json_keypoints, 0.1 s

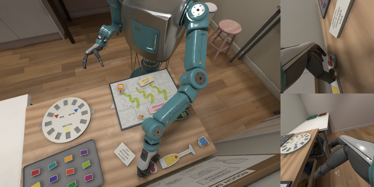R 445 -191 44, 62 51 -59, 58 -81 -9, 96, tips 15 -12 123, 21 106 124, 4 106 125. L 731 404 11, 8 57 -82, -99 15 1, 36, tips 15 -12 112, 15 -82 113, 6 -44 74. Base. Camera 734 329 676, -40 -23 -89, -53 84 2
{"right": {"points": [370.4, -252.6, 115.3, 411.6, -144.2, 49.8, 478.6, -238.2, 38.9], "thumb": [15.0, -12.0, 123.1], "index": [21.2, 105.6, 124.3], "middle": [4.0, 106.3, 125.3]}, "left": {"points": [720.9, 336.2, 109.6, 703.0, 408.8, 11.6, 758.2, 400.1, 11.0], "thumb": [15.1, -11.9, 111.9], "index": [14.9, -81.8, 112.9], "middle": [6.1, -43.6, 73.9]}, "base": [0.0, 0.0, 0.000]}

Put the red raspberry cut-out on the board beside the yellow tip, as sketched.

{"right": {"points": [370.4, -252.6, 115.3, 411.6, -144.1, 49.8, 478.6, -238.2, 38.9]}, "left": {"points": [721.0, 338.7, 99.5, 705.6, 410.9, 1.5, 756.1, 402.9, 1.0], "thumb": [16.1, -15.9, 107.4], "index": [15.9, -77.8, 108.4], "middle": [6.1, -43.9, 73.1]}, "base": [0.1, -0.1, 0.000]}
